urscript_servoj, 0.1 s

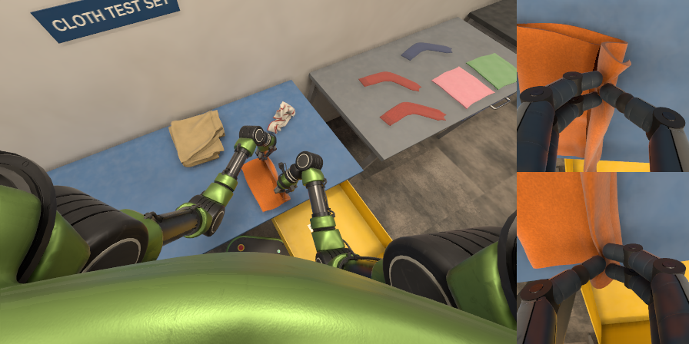R joints -12 -5 100 39 -104 81, 389 -88 891, 0 0 -100, 47 -88 0, 0, tips 0 -6 141, 12 9 144, -12 9 144. L joints -19 13 78 28 -61 134, 561 8 890, 0 0 -100, 53 -85 0, 0, tips 0 6 140, 12 -9 144, -12 -7 144. Torso joints 758. Base. Head 5 66. Camera 93 5 1740, 40 4 -91, 9 -100 0
servoj([-0.2069, -0.0898, 1.7470, 0.6873, -1.8219, 1.4087]) # right
rq_move(255) # right
set_thumb([0.000, -0.006, 0.141]) # right
set_index([0.012, 0.009, 0.144]) # right
set_middle([-0.012, 0.009, 0.144]) # right
servoj([-0.3327, 0.2321, 1.3616, 0.4817, -1.0616, 2.3406]) # left
rq_move(255) # left
set_thumb([0.000, 0.006, 0.140]) # left
set_index([0.012, -0.009, 0.144]) # left
set_middle([-0.012, -0.007, 0.144]) # left
set_torso([0.758])
set_base([0.000, 0.000, 0.0000])
set_head([0.0872, 1.1508])

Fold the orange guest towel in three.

servoj([-0.2579, -0.1067, 1.7435, 0.6880, -1.7724, 1.4253]) # right
set_thumb([0.000, 0.012, 0.130]) # right
set_index([0.012, -0.008, 0.136]) # right
set_middle([-0.012, -0.009, 0.135]) # right
servoj([-0.3076, 0.1948, 1.3923, 0.4957, -1.0675, 2.3115]) # left
set_thumb([0.000, -0.014, 0.129]) # left
set_index([0.012, 0.008, 0.137]) # left
set_middle([-0.012, 0.010, 0.136]) # left
set_base([0.000, 0.000, -0.0002])
set_head([0.0856, 1.1496])
